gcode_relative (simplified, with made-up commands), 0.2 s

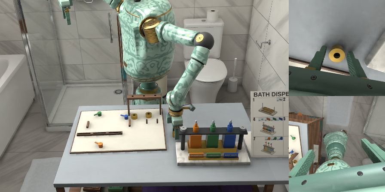R 443 -119 438, 0 0 -100, 0 -100 0, 110. L 93 598 16, -1 0 -100, 27 96 0, 49. Base. Camera 668 1741 1032, -29 -80 -53, -93 36 -3

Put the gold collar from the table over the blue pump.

T2 G91 G1 X-0.5 Y-0.1 Z-0.5 A0.0 B0.0 C0.0 S27.6
